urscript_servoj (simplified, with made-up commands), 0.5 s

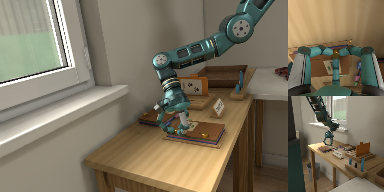R joints -6 33 46 37 -94 67, 513 110 21, 0 0 -100, 44 -90 0, 19, tips 0 -18 136, 15 9 135, -16 9 136. Torso joints 772. Base. Camera 509 811 374, 14 -95 -28, -99 -11 -12
servoj([-0.0980, 0.5752, 0.7960, 0.6514, -1.6366, 1.1619])
rq_move(222)
set_thumb([0.000, -0.018, 0.136])
set_index([0.015, 0.009, 0.135])
set_middle([-0.016, 0.009, 0.136])
set_torso([0.772])
set_base([0.000, 0.000, 0.0000])

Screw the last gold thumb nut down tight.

servoj([-0.1359, 0.2925, 1.2694, 0.5442, -1.1010, 2.2020])
rq_move(252)
set_thumb([0.000, -0.012, 0.133])
set_index([0.009, 0.005, 0.131])
set_middle([-0.009, 0.005, 0.132])
set_base([0.000, 0.000, -0.0001])
